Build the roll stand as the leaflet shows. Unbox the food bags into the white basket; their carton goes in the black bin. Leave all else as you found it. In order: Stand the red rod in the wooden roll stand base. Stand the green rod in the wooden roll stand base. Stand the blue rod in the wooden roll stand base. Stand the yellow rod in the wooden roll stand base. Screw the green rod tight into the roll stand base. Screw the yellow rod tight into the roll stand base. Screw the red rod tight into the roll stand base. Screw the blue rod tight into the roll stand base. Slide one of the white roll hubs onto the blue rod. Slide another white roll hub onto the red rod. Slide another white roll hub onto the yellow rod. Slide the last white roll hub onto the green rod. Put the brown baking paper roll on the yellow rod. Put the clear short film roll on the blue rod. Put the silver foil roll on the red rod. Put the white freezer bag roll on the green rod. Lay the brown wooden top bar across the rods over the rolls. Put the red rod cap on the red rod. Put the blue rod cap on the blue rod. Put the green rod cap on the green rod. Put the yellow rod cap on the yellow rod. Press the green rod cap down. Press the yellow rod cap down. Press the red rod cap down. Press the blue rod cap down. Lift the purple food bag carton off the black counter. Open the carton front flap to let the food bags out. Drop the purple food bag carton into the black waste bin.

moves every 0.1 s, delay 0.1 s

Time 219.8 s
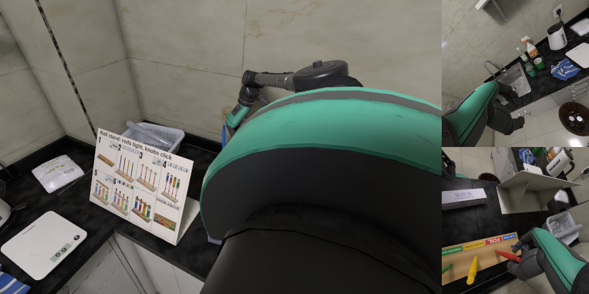C538 R523623417531594516417535456011t515529624i515565626m506543574r490540566l479539560e546546346 L377564207500600500594500466031t515476625i524431626m506431626r490459566l479461559e427537120 E437538

R502499497500439499500
R504499498500440499500
R504500498500441499500
R503500499499457500500
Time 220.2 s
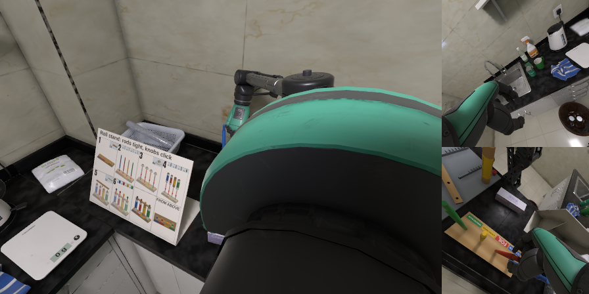C538 R523623417509594534478535409011t515529624i515565626m506543574r490540566l479539560e542549347 L377564207500600500594500466031t515476625i524431626m506431626r490459566l479461559e427537120 E437538

R501500500499479500500
hold
R500500500
Ri500498499
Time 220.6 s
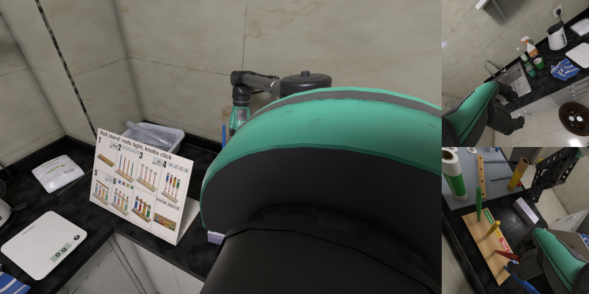C538 R523623417502594534496534406010t515529624i516564625m506543574r490540566l479539560e541549347 L377564207500600500594500466031t515476625i524431626m506431626r490459566l479461559e427537120 E437538

Rt500504501i500494500
Rt500504500i500495500
R500499500500501500500t500505500i500495500
R500499501500502500500t500506500
R500500501500504500500t501503499i501496499
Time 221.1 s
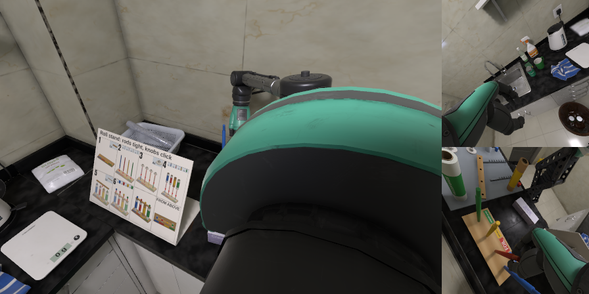C538 R523623417503594534495534406005t515532625i515560626m506543574r490540566l479539560e541549347 L377564207500600500594500466031t515476625i524431626m506431626r490459566l479461559e427537120 E437538

R500500500501506500500t501506498i501491497m500500498r500501498l500501499
R499500500501515500500t501510496i502487495m500500497r500500497l501500497
R498500501500526500500m500500497r500500497l501501497
R498499501500540500500t502512496i502488496m500500497r500500497
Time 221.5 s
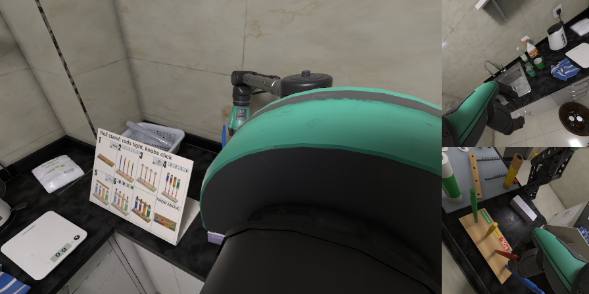C538 R523623417510594533475535410003t514533624i516559625m506544572r490540563l479539557e541549347 L377564207500600500594500466031t515476625i524431626m506431626r490459566l479461559e427537120 E437538

R497499502500551500500t503511497m500500497r500500497l501500498
R497499502501557500500m500500497r500500497l500500498
R498499503501559500500m500500497r500500497l500500498
R499499503501560500500
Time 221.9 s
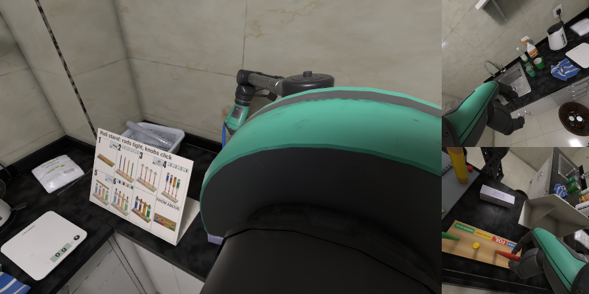C538 R523623417531593517419536453003t513533624i516558625m507544568r490540560l479540554e545547346 L377564207500600500594500466031t515476625i524431626m506431626r490459566l479461559e427537120 E437538

R500499503500560501500t504512497m500500497r500501497l500501498
R500500503501560501500
R501500503501560500500m500500497l500501498
R502499502500560500500i502489497r499501499e512477496
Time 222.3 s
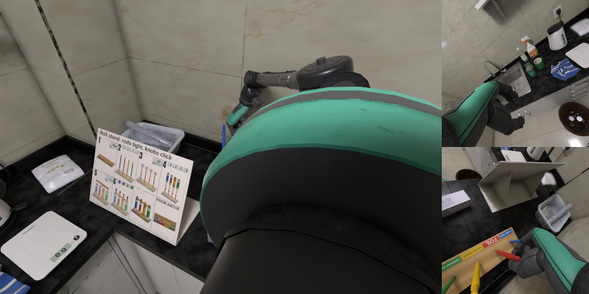C538 R523623418534594489411535530003t513533624i516558625m507544565r490541557l479541552e551538345 L377564207500600500594500466031t515476625i524431626m506431626r490459566l479461559e427537120 E437538

R502500501500560500500
R502500501501559500500m500501499r500501499l500501499
R502500500501557499500
R502500499500557499500
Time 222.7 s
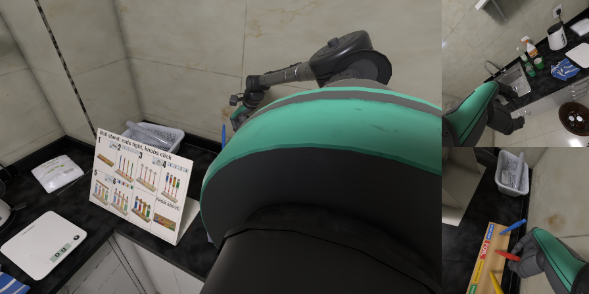C538 R524623418517594471454534582003t513533624i516559626m507545563r490542556l478542551e554530343 L377564207500600500594500466031t515476625i524431626m506431626r490459566l479461559e427538120 E437538

R502500499500557499500
R502500498500557499500
R502500498500558499500
R501500498500559500500t506511497r499501500
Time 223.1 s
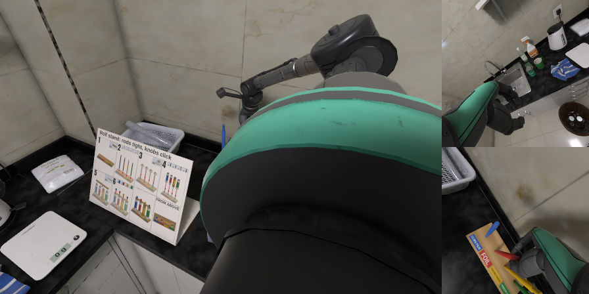C538 R524622418488594469537534587003t513534624i516559626m507545563r490542556l478542551e552527343 L377564207500600500594500466031t515476625i524431626m506431626r490459566l479461559e427538120 E437538

R501500497500560500500
R500500497500560500500
R499500497500560499500
R498500497500559500500
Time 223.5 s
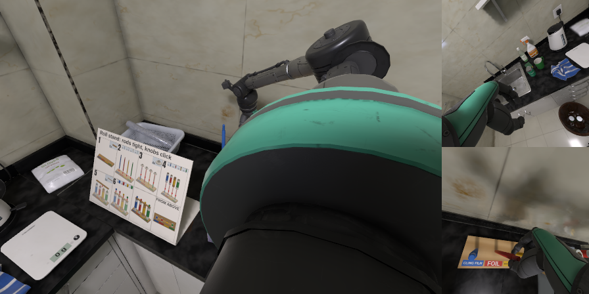C538 R524623418470594487586533540003t514534624i516559626m507545563r490543556l478542551e551532345 L377564207500600500594500466031t515476625i524431626m506431626r490459566l479461559e427538120 E437538

R498500497500559500500
R497500497500560501500
R497500498500560501500
R497500498500547501500
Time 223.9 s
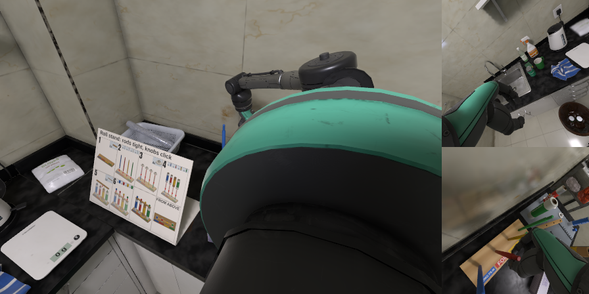C538 R524623417470594515586534462003t514534624i516560626m507545563r490543556l478542551e548545346 L377564207500600500594500466031t515476625i524431626m506431626r490459566l479461559e427538120 E437538

R498500499500525500500
hold
hold
hold
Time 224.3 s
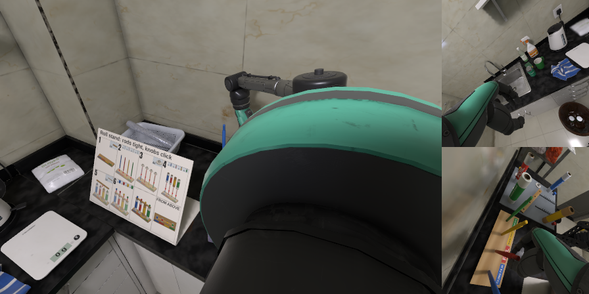C538 R524623417476594524569533436003t515534624i516560626m507545563r490543556l478542551e547548346 L377564207500600500594500466031t515476625i524431626m506431626r490459566l479461559e427537120 E437538

R499500502500497501500t502505499i500494498
R500500502500495501500t499500500i500500501
R500500502500488500500t500499500i500501500
R500501502500480500500t500498500i500501500
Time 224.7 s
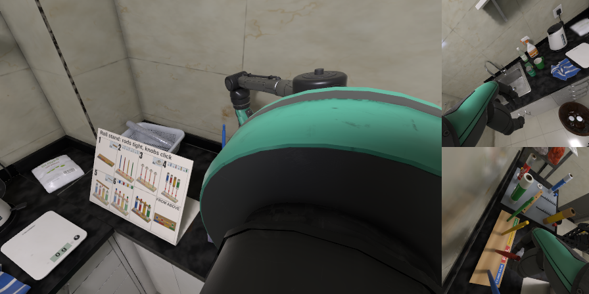C538 R524623417474594522574534442005t515533625i516562627m507545563r490543556l478542551e547547346 L377564207500600500594500466031t515476625i524431626m506431626r490459566l479461559e427538120 E437538

R501501503500465500500t500498500i500501499
R501500504499451500500t500497500i500502499
R500499504499444500500t500496500i500504499m500498503r500499502l500499503
R500500503499443500500m500498505r500498506
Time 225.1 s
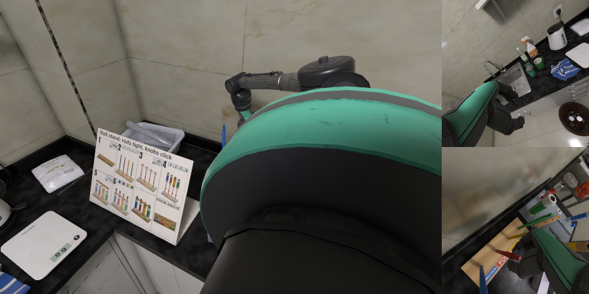C538 R524623418466594498594534504011t515529624i516566626m507544565r490542557l478541552e550539345 L377564207500600500594500466031t515476625i524431626m506431626r490459566l479461559e427538120 E437538

R500500503500443500500i499501500m500499507r500499505l501498506
R499499503500443500500l500499503
R498499503500443500500r500500502l500500503
R497500502500443500500m499500502r500500502l500500502
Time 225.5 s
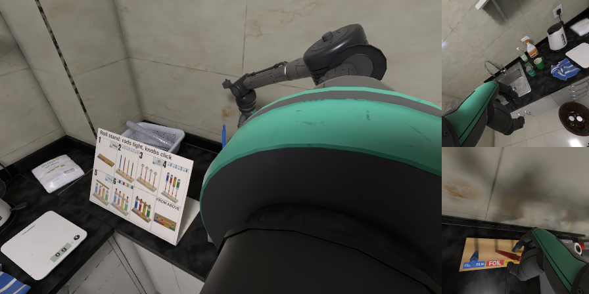C538 R524623418478594474562534571012t515528624i515566626m507543571r490541562l478540557e551529344 L377564207500600500594500466031t515476625i524431626m506431626r490459566l479461559e427538120 E437538

R497500502500443500500m499500502r500500502
R497500501500443500500m500500502r500500502
R497499501500443500500m500500502r500500502l501500501
R497499500500443500500
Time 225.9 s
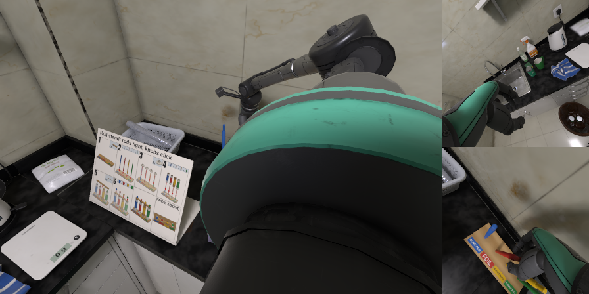C538 R523623418504594466491534594011t515528624i515566626m506543573r490541565l478540559e553528343 L377564207500600500594500466031t515476625i524431626m506431626r490459566l479461559e427538120 E437538

R497500499500442500500m500501502r500499501
R497500498500442500500m500501501l500499501
R497500498500442500500
R497500498500442500500
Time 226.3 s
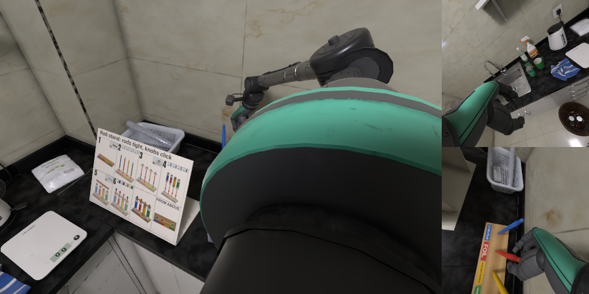C538 R523623418526594477433535565012t515528624i515566626m506543574r490540566l478539560e553533344 L377564207500600500594500466031t515476625i524431626m506431626r490459566l479461559e427537120 E437538

R498500497500442500500
R499500496500442500500
R500500497500442500500
R501500497500442500500
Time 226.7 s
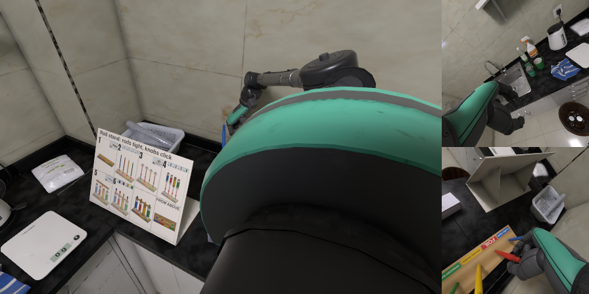C538 R523623418535594502407535495012t515528624i515566626m506543574r490540566l478539560e549542346 L377564207500600500594500466031t515476625i524431626m506431626r490459566l479461559e427537120 E437538

R501500497500443500500
R502500497500446499500
R501500498499460499500
R501499499499476499500
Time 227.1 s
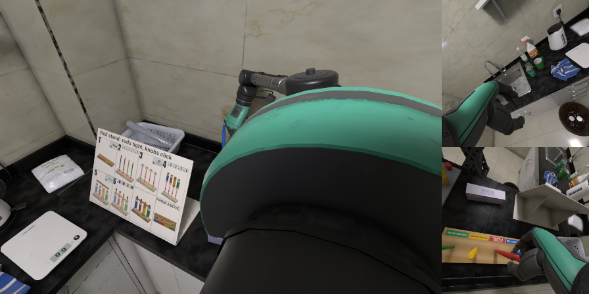C538 R523623417524594525436535432012t515528624i515566626m506543574r490540566l478539560e542549347 L377564207500600500594500466031t515476625i524431626m506431626r490459566l479461559e427538120 E437538

R501499499500489500500
hold
R501500500
hold
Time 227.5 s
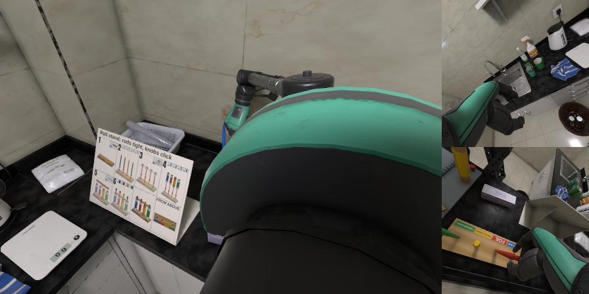C538 R523623417523594527440535428012t515528624i515566626m506543574r490540566l478539560e542549347 L377564207500600500594500466031t515476625i524431626m506431626r490459566l479461559e427538120 E437538

hold
R500500499t500503500i500495500
R501500498500501500500t500505500i501493500
Rt500505500i501493500
